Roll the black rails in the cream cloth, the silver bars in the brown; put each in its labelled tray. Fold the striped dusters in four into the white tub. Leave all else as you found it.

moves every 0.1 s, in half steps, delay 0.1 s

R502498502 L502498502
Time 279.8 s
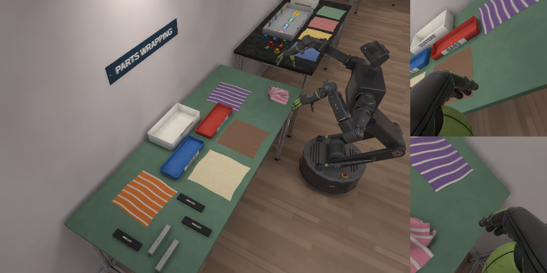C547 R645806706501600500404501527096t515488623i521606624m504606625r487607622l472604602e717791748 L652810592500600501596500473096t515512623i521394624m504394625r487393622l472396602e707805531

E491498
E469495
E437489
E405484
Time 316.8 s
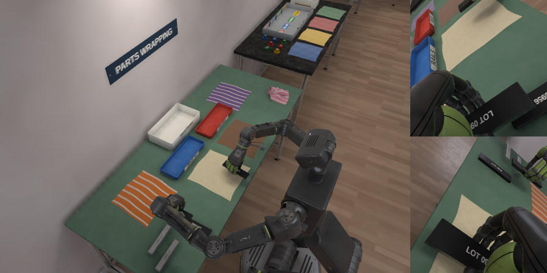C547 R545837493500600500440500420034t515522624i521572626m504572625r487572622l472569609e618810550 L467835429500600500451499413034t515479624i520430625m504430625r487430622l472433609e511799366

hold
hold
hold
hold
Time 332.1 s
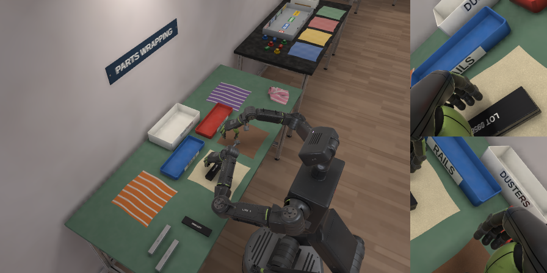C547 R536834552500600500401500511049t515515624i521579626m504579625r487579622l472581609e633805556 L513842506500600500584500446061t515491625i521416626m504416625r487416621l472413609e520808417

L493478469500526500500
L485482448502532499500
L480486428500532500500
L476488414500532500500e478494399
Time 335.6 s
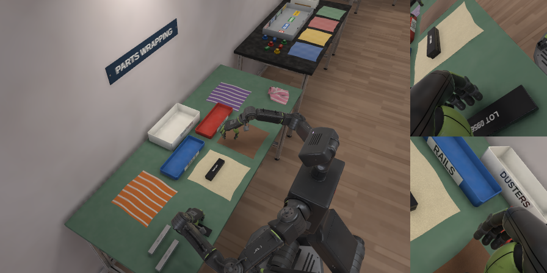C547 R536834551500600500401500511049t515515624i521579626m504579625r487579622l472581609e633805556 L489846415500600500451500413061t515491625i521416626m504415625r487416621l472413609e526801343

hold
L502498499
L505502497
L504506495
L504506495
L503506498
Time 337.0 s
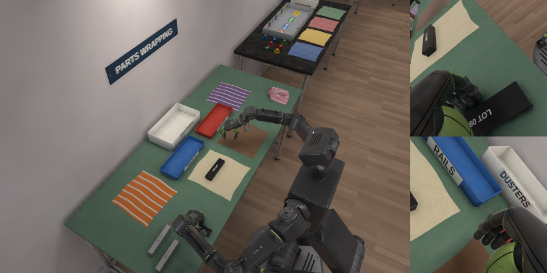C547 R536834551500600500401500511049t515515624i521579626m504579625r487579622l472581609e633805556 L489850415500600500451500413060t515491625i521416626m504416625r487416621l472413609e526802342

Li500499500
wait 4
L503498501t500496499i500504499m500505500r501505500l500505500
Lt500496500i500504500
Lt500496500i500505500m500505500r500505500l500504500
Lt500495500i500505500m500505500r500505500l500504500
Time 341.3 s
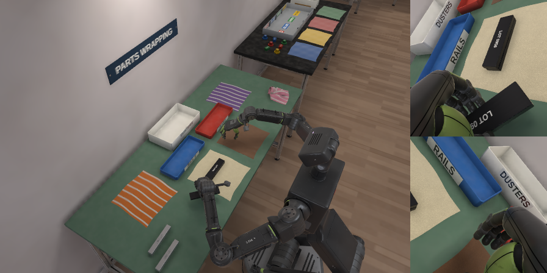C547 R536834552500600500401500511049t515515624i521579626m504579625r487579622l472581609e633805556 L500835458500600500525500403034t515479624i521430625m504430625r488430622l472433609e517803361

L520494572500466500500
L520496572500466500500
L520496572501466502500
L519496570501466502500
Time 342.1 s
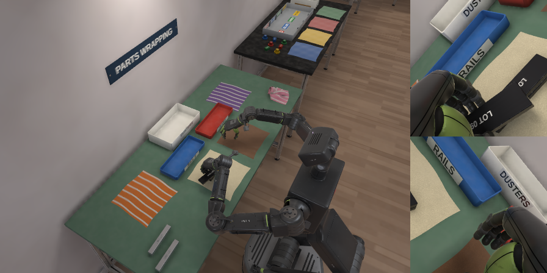C547 R536834552500600500401500511049t515515624i521579626m504579625r487579622l472581609e633805556 L508835491500600500570500428034t515479624i521430625m504430625r488430622l472433609e514806398

L518518557501476502500e520504572
L518522552500478500500
L515516540500484500500
L510510524501488502500
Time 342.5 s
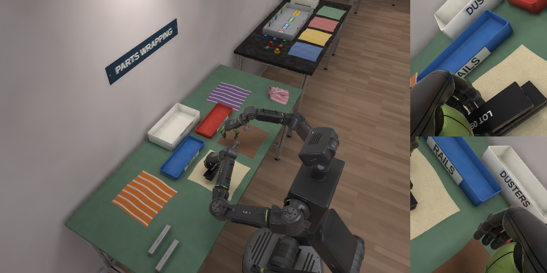C547 R536834552500600500401500511049t515515624i521579626m504579625r487579622l472581609e633805556 L512839504500600500582500442034t515479624i521430625m504430625r488430622l472433609e518807414

hold
L502498499
hold
hold
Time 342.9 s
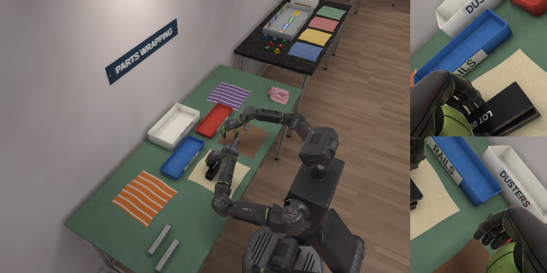C547 R536834552500600500401500511049t515515624i521579626m504579625r487579622l472581609e633805556 L514841507500600500585501447034t515479624i521430625m504430625r488430622l472433609e520807419

hold
hold
L500496496
hold
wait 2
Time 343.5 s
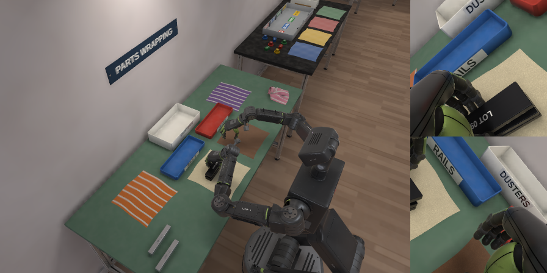C547 R536834552500600500401500511049t515515624i521579626m504579625r487579622l472581609e633805556 L513841507500600500585501447034t515479624i521430625m504430625r488430622l472433609e520807418

hold
L502500496500502500500
L502504496
L502506496499504498500
L502504496
L501502497
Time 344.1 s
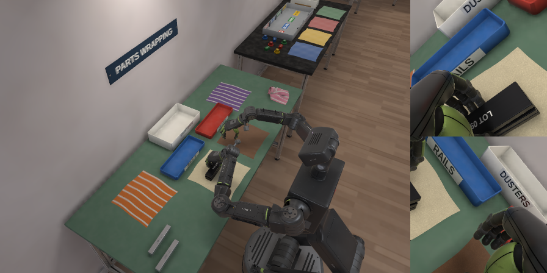C547 R536834552500600500401500511049t515515624i521579626m504579625r487579622l472581609e633805556 L514842507500600500584500445034t515479624i521430625m504430625r488430622l472433609e520808418

L501502497
L501504497
L501504497
L501502497
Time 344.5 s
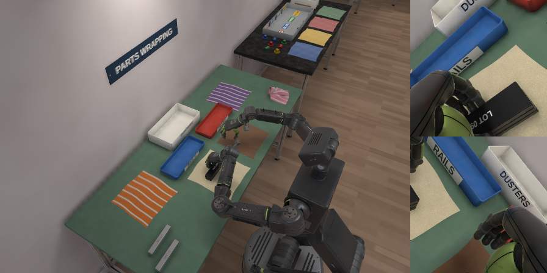C547 R536834552500600500401500511049t515515624i521579626m504579625r487579622l472581609e633805556 L514844507500600500583500445034t515479624i521430625m504430625r488430622l472433609e520809418

L501496497
hold
hold
hold
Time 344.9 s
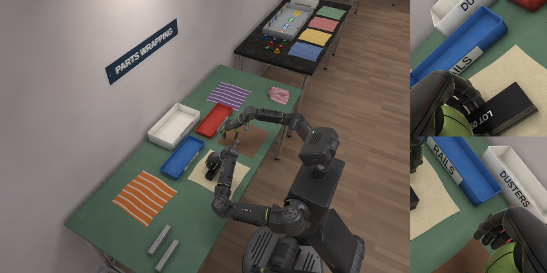C547 R536834552500600500401500511049t515515624i521579626m504579625r487579622l472581609e633805556 L514844507500600500583500445034t515479624i521430625m504430625r488430621l472433609e520809418

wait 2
L501498497t499477494i499513497r500503500
Lt499489498i500506499m500504499r500501500
Lt500501500i500499500m500499500r500499500
Lt500503500i500497500m500497500r500497500l500497500
Lt500504500i500495500m500495500r500495500l500495500
Lt500505500i500494500m500493500r500493500l500487500
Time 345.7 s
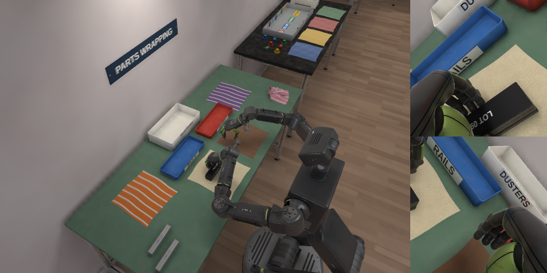C547 R536834552500600500401500511049t515515624i521579626m504579625r487579622l472581609e633805556 L514844507500600500583500445039t515482624i521427625m504427625r488428622l472432609e520809418

Lt500503500m500495500r500495500
Lt500501500i500498500m500498500
hold
hold
L501490497
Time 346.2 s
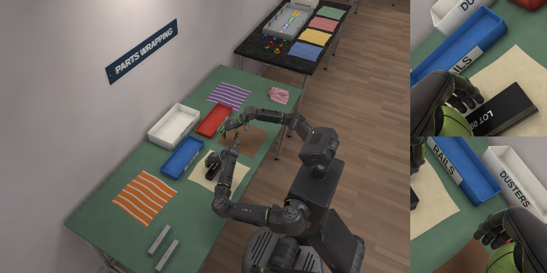C547 R536834552500600500401500511049t515515624i521579626m504579625r487579622l472581609e633805556 L514844507500600500583500445047t515485624i521422625m504422625r488422622l472420609e520809418

L500480496500502500500
L499470494
L496464493501502502500
L497470495
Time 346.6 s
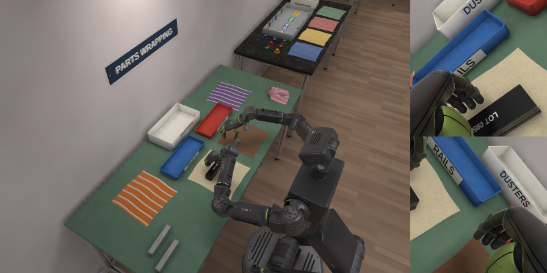C547 R536834552500600500401500511049t515515624i521579626m504579625r487579622l472581609e633805556 L513840506500600500583500444047t515485625i521422625m504422625r488422622l472420609e520807417

L500480496
L501488497
hold
hold
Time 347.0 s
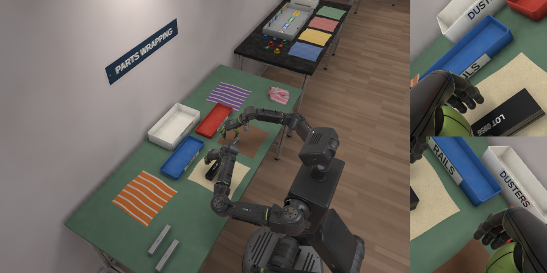C547 R536834552500600500401500511049t515515624i521579626m504579625r487579622l472581609e633805556 L513836506500600500583500444047t515485625i521422625m504422625r488422622l472420609e519805417

hold
R483498487500502500500t500505500i500495500m500496500r500495500l500495500 L481498488500504500500t500494500i500505500m500505500r500505500l501504500
R464500475500504500500 L458498477500510500500
R448504464502506499500t500505500i500495500m500496500r500495500l500495500 L438500468500514500500t500494500i500505500m500505500r500505500l500504500
R437508459502508499500t500504500i500494500m500496500r500495500l500495500 L431500465500516500500t500499500i500501500m500501500r500504500l500505500
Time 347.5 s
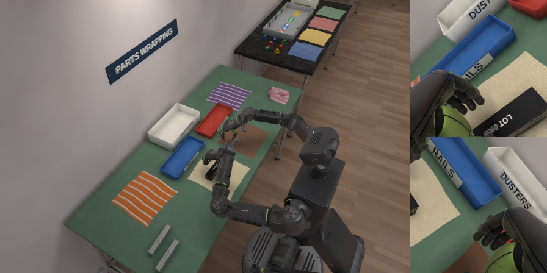C547 R533834550500600499401500512043t515518624i521575626m504576625r487576622l472577609e629806555 L509836504500600500580500441040t515481625i521426625m504426625r488425622l473423609e518805414

R438510460501508502500t500504500m500496500 L435498467502516499500t500493498i500504499m500502499
R448510464501508502500t500501500i500499500m500499500 L443500472502518499500t500498500i500502500m500503500
R456514466501506502500t500506499i500497499m500499500 L454502479501514502500t500492498i500505499m500503499
R461516470501506502500t500502500i500499500m500498500 L462506483501510502500t501485496i500508498m500505499
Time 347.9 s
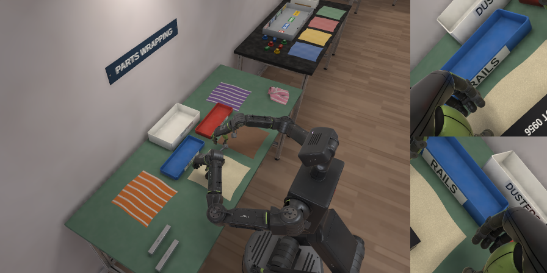C547 R519837541500600500402500518034t515522624i521570626m504572625r487571622l472572609e616807550 L494836497500600500572500431031t515475624i521430625m504429625r488429622l473427609e515805405

R464520475501504502500t500508499i500495499 L468514487501508502500t500497500i500502500m500501500e497500483
R467524476502504503500t501516496i500491498m500495499 L471522487504506502500t499506502i500497501m500499501
R472526477t500498500i500501500m500500501 L478528490504506502500
R478528479500502504500m500501501 L481532493
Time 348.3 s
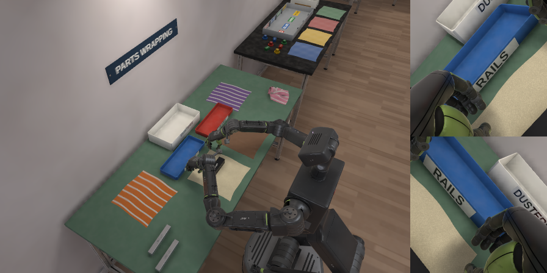C547 R511842536499600501402499522022t515530623i521565624m504569625r487571622l472572609e608810546 L486840495499600501567502426023t515470623i521433625m504431625r488429622l473428609e514805400

R486524485500502504500 L488526496501504502500
R493516493 L496520498
R497506495i500501500 L500510500501502502500
hold
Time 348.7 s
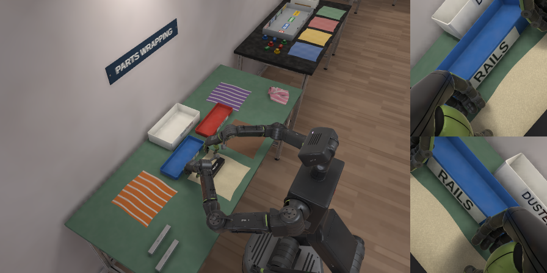C547 R507847533497600501403497523030t515524624i521569625m504570626r487571622l472572609e606813543 L483846494498600502565503424030t514476625i521430625m504430625r488429622l473428609e514808399

hold
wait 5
R502500499 L504500500
R504504500 L504502500
R504510500 L502506499
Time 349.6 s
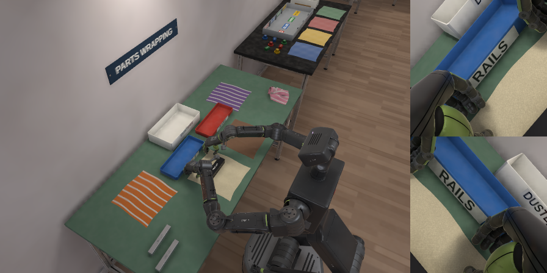C547 R507848532497600501403497523031t515524624i521570625m504570626r487571622l472572609e606813543 L483847494498600503565503424030t514476625i521430625m504430625r488429622l473428609e515809399

R503510498 L502508499500498500500
R503508498 L503508498
R503504498 L503506498
R503502498
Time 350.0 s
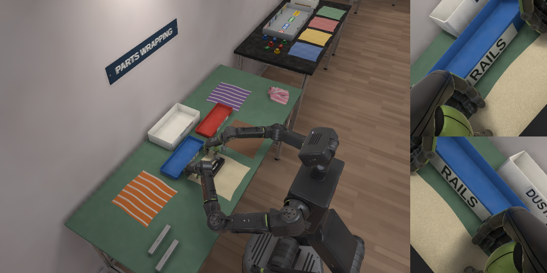C547 R507850532497600501403497523031t515524624i521570625m504570626r487571622l472572609e606814543 L483849494498600503565503424030t514476625i521430625m504430625r488429622l473428609e515810399

hold
R502498499500502500500
hold
hold
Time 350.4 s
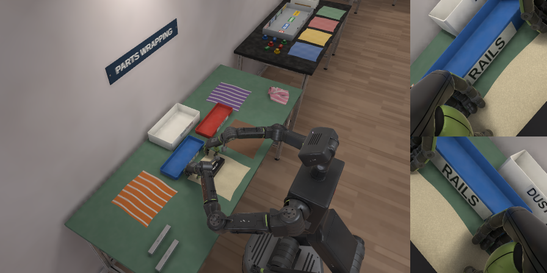C547 R507851532497600501403497523031t515524624i521570625m504570626r487571622l472572609e607815543 L483849494498600503565503424030t514476625i521430625m504430625r488429622l473428609e515810399

hold
R501500497 L502500499
R501502497 L502502499
R502504499 L502504499
R502504499 L502504499
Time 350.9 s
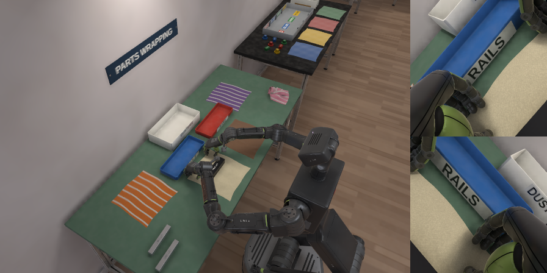C547 R507852532497600501403497524031t515524624i521570625m504570626r487571622l472572609e606815542 L483850494498600503565503424030t514476625i521430625m504430625r488429622l473428609e515810399

R502504499 L502506499t501500500
R502506499 L502508499
R500508500
Rt500500501
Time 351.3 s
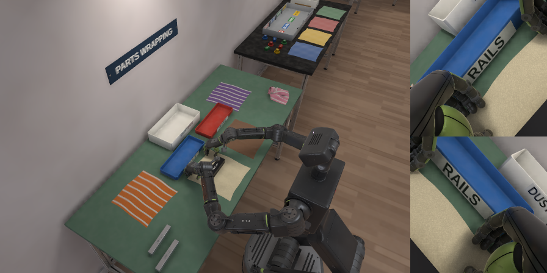C547 R507852532497600501403496524031t515524624i521570625m504570626r487571622l472572609e606815542 L484850494498600503565503424030t514476624i521430625m504430625r488429622l473428609e515811399

Lt501501500
hold
R503508501 Lt502501500
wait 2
R501508502500500496500 L500506500496500498500
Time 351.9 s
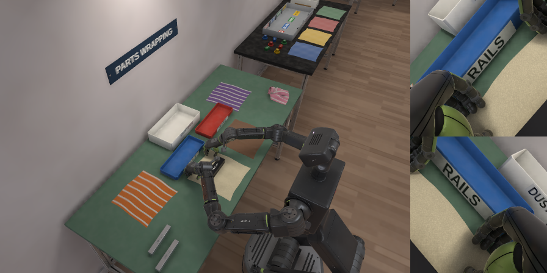C547 R507852532497600501403497524031t515523625i521570625m504570626r487571622l472572609e606815542 L483850494498600503565503424031t514476624i521430625m504430625r488429622l473428609e515811399

R501508502498500492500 L500506500494500494500
R501506502499500494500 L500506500495500496500t502501501
L502506499
Lt499499500
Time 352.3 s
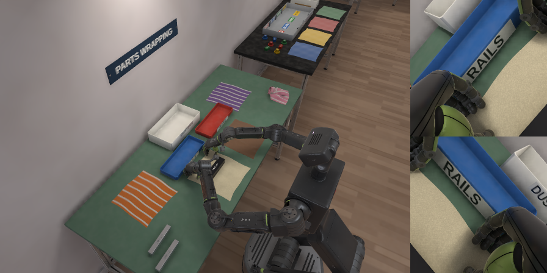C547 R507852532501600500403501524031t515523625i521570625m504570625r487571622l472572609e604814541 L483850494500600500565500424031t516477625i521431625m504431625r488429622l473428609e515810401

hold
Li500498501
Rt500501499 Lm500498501
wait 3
Rm500499500r500499500l500499500 Lt500499500i500500501m499500500r500502500l500501500
R504506500t500503500i500496500m500495500r500495500l500495500 L504508495t500495500i500505500m500505500r500505500l500505500
R506506499 L506508494i500506500r500505500
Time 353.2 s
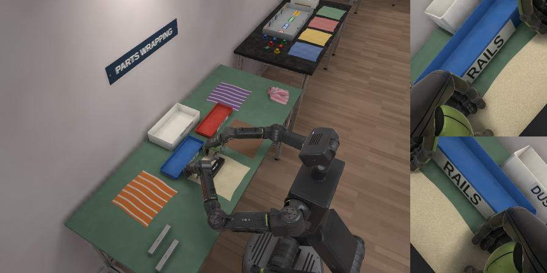C547 R507852532500600500403500523030t515524624i521569625m504569625r487570622l472572609e604814541 L483850494500600500565500424029t515476624i521432626m504431625r488430622l473428609e515810401

R509506499m500495500r500495500l501495500 L506508494t500495500i500507499m500505500r500505500l500505500
R511506498t500503500i500496500m500495500r500495500l501494500 L506508491t500496500i500506500m500505500r500505500l500505500
R512506500r500495500 L506508491t500496500i500506500m500505500r500505500l500505500
R510508501t500503500i500497500m500496500r500495500l500495500 L505506490t500496500i500505500m500505500r500505500l500506500
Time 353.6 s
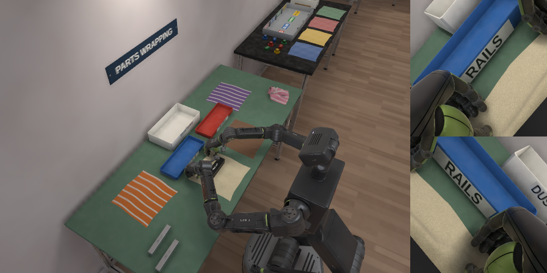C547 R508852531500600500403500523021t515528624i521565625m504563625r487563622l473564609e605814542 L484850494500600500565500424017t515470624i521438626m504437625r488437622l472435609e515810400

R510508501t500503500i500496500m500495500r500495500l500495500 L504508491t500496500i500507500m500505500r500505500l500506500
R510508501r500495500l500495500 L504508491t500496500i500507499m500505500r500505500l500506500
R511508503t500503500i499496500m500495500r500495500l500495500 L504508491t499496500i499508499m500505500r500506500l500506500
R511508503t500503500i499495500m500495500r500495500l500495500 L503508489t499496500i499508499m500506500r500506500l500506500
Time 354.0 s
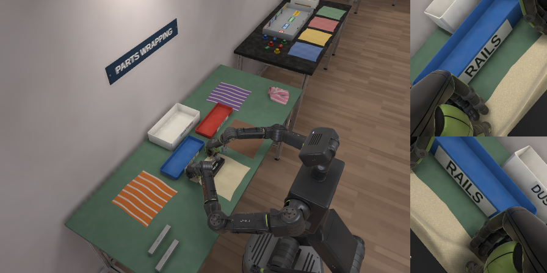C547 R509852531500600500403500523014t515531624i522563625m504558625r487557622l473558609e606815542 L485850493500600500565500424007t516465624i522443626m504443626r488443622l472442610e515810399

R511508503t500503500i499495500m500495500r500495500l500495500 L503508489t500495500i499503499m500506500r500506500l500506500
Rt500503501i500494500m500495500r500495500l500495500 Lt500495500m500506500r500506500l500506500
Rt500503500i500493499m500495500r500494500l500494500 L500508493t500495500i500500499m500506500r500505500
Rt500504500i500492499m500495500r500495500 Lt500495500
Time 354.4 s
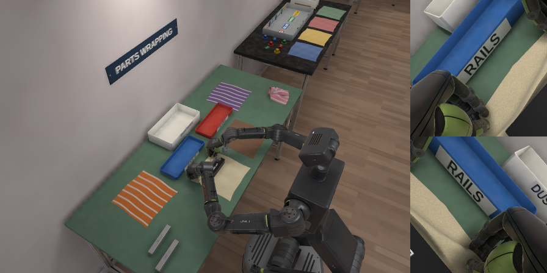C547 R510852531500600500403500523005t515535625i522558626m504552625r487550622l472551610e607815543 L486850492500600500565500424000t515459625i521446625m504451626r488451622l472450610e515810398

Rt500506500i499492499m500495500 Lt500494500m500501500
hold
Rt500505500i499493499 Lt500490496i499505498m500504498
Rt499508499i500493498 Lt502476490i499514495m501508496
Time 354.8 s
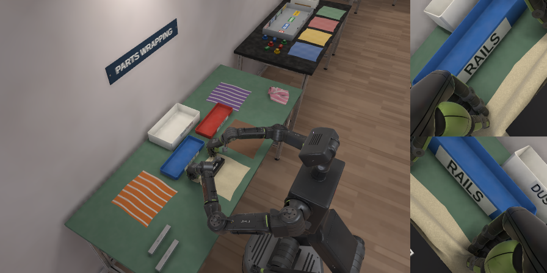C547 R510852531500600500403500523000t516537625i521553626m504548626r487547622l472549609e607815543 L486850492500600500565500424000t516457626i521445626m504451626r488453622l472451610e515810398

Rt500512496i499493497m500496498 Lt504465482i498520492m501511494
Rt502525490i498487495m501492496 Lt504465481i498520491
Rt504537481i498481491m501489494
Rt504538480i498479490
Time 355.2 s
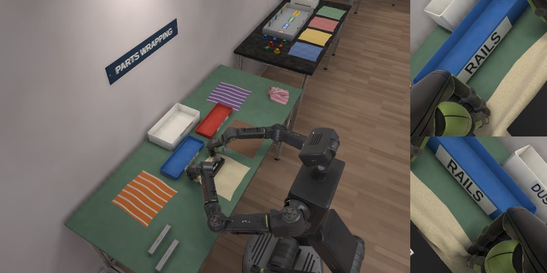C547 R510852531500600500403500523000t515539625i520552626m504548626r487547622l472549609e607815543 L485850492500600500565500424000t517453624i523447626m507455625r488453622l472451610e515810398

Rm500489494
hold
hold
hold
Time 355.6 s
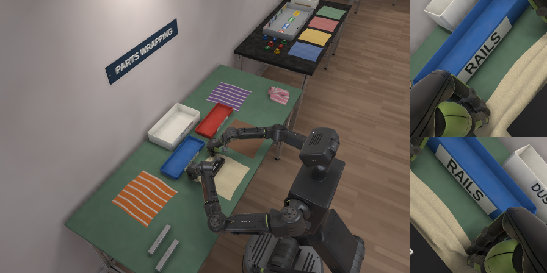C547 R510852531500600500403500523000t516540625i522551626m505548625r487547622l472549609e607815543 L486850492500600500565500424000t517453624i523447626m507455625r488453622l472451610e515810398

R505508501
hold
Lt502468482
Lt501478489i497512494m498503497r499495500l499495500
L500508500t499502498i498497499m497488501r499489500l498487501
L497508502t498520500i500485500m499477502r499480501l499480501
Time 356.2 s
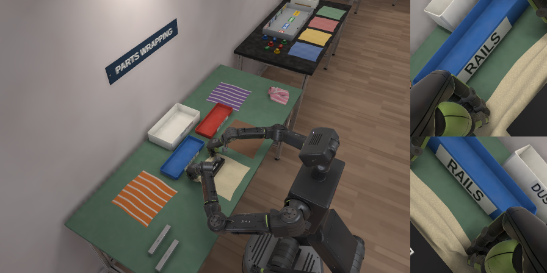C547 R510852531500600500403500523000t516540625i522551626m505548625r487547622l472549609e607815543 L486850492501600500565500424000t516453624i522446626m506454624r487451622l472449610e515810398

L496508500t499523501i501484500m500477502r500481500l501481500
L496506500t499521501i500481500m499483500r501487499
L497506502t500514501i498485500m499488501r501494499l502494499
L498506504t500511500i497488500m498490501
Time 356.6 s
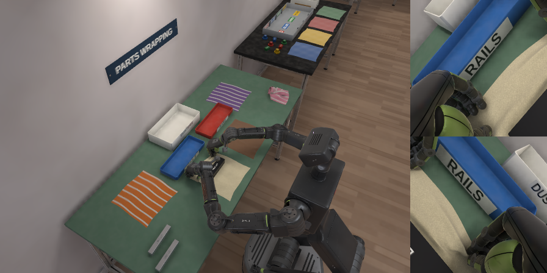C547 R510852531500600500403500523000t516540625i522551626m505548625r487547622l472549609e607815543 L485850493500600500565500424023t515471624i522432624m505433624r487430622l472428610e515810399

L497506502t500511501m499492501
L497506502i499494501r500499500
Lt500501500i500494501r500501500l500501500
L498508501t501484497i501504500m500502500
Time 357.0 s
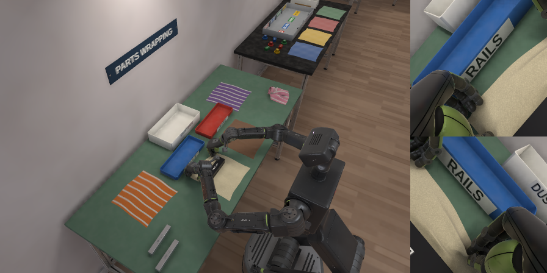C547 R510852531500600500403500523000t516540625i522551626m505548625r487547622l472549609e607815543 L484850494500600500565500424038t515479624i520425624m504427624r488429622l473427610e515810400

Lt502471492i501512499m501508499
Lt503466488i500516497m501510498
L502506499500500500500t502478491i500514497m501509498r500502500l500503500
L503506498t498523507i501494502m500496502r500498500l500499500
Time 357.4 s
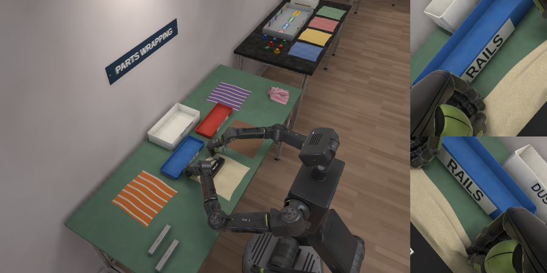C547 R510852531500600500403500523000t516540625i522551626m505548625r487547622l472549609e607815543 L483851494500600500565500424000t517449616i520438623m504435623r488430621l473427610e515810401

Li501488504m499492504r500498500
L501506497t498527508i501487504m499491503
L501510497i501489503m499493502
Lt500505500i500491501m500494501
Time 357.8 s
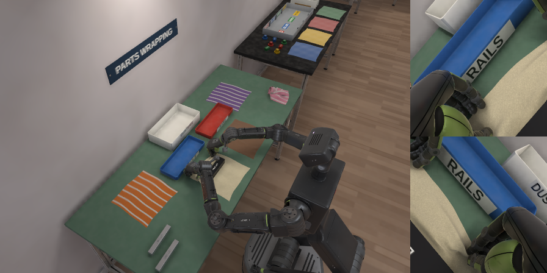C547 R510852531500600500403500523000t516540625i522551626m505548625r487547622l472549609e607815543 L484850494500600501565501424028t515474624i521431625m504430625r488428622l473427610e515810400

Lt500504500i500491501
Lt500501500
Lm500499501
hold
L501512497497500499500i500496501
L501512497500500500500m500500501
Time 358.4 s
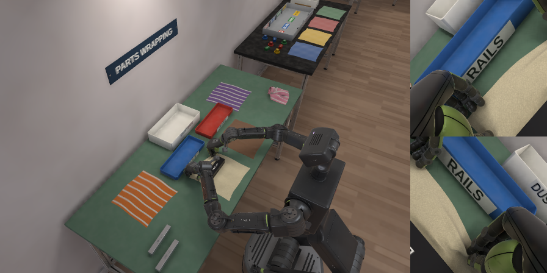C547 R510852531500600500403500523000t516540625i522551626m505548625r487547622l472549609e607815543 L484850494499600501565501424035t515477624i521427626m504427626r488428622l473427610e515810400

hold
Li500497500
Li500498500m500501500
Li500499500
L502510496t500500501
Lm500501500
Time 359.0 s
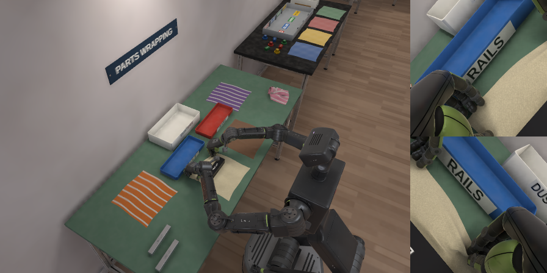C547 R510852531500600500403500523000t516540625i522551626m505548625r487547622l472549609e607815543 L483850494499600502565502424034t515477624i521427626m504428626r488428622l473427610e515811400

Lt500497501i500506500m500506500r500505500l500504500
Lt500495500i500507499
L502512496t500494499i500508499m500506499r500505500l500504500
L504510495t500493499i500507499m500506499r500505500l500505500
Li500505500m500506500r500505500l500505500
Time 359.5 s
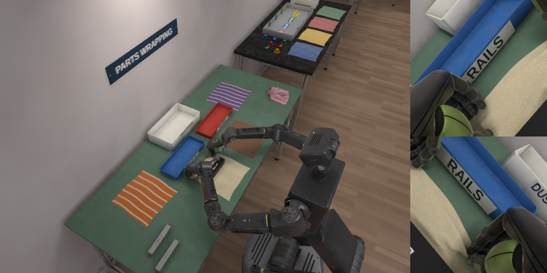C547 R510852531500600500403500523000t516540625i522551626m505548625r487547622l472549609e607815543 L484850494499600502565502424026t514475625i521433625m504434626r488433622l473430610e515811400

L501508495t501496500i500504500r500505500l500506500
L501508495t501496500i500504500m500505500r500505500l500506500
L503510493t501496500i500504500m500505500r500505500l500506500
Lt500496500i500504500m500505500r500505500l500506500
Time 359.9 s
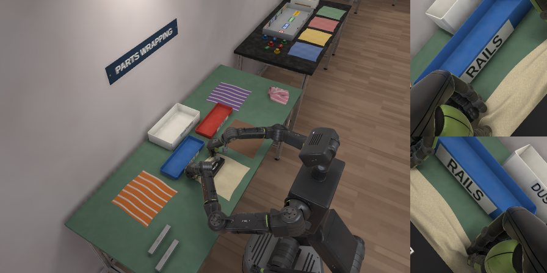C547 R510852531500600500403500523000t516540625i522551626m505548625r487547622l472549609e607815543 L484850494499600502565502424016t515470624i521439625m504440625r488439622l472437610e515811399

L504510495t500495500i500504500m500505500r500505500l500506499
L504510495t500495500i500505500m500505500r500505500l500506499
L503510493t501495500i500505500m500505500r500505500l500506500
Lt501494500i500505500m500505500r500505500l500505500
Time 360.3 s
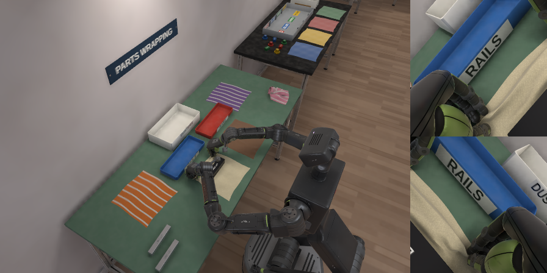C547 R510852531500600500403500523000t516540625i522551626m505548625r487547622l472549609e607815543 L485850493499600502565502424007t514467625i521444625m504446625r488445622l472445609e515811398

Lt501494500i500505500m500505500r500505500l501505500
Lt501493500i500505500m500505500r500505500
Lt501492500i500506499
L501510497t500490499
